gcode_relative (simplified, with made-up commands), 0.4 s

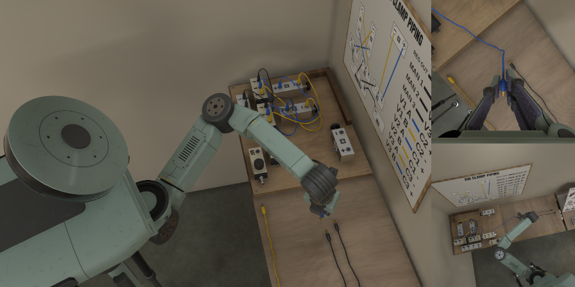R 682 -178 154, 24 13 -96, 53 -85 2, 11. Base. Camera 244 -646 1326, 19 58 -80, 88 -45 -12

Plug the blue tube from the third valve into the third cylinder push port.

G91 G1 X92.0 Y66.4 Z8.0 A9.0 B-17.2 C-24.0 S0.0
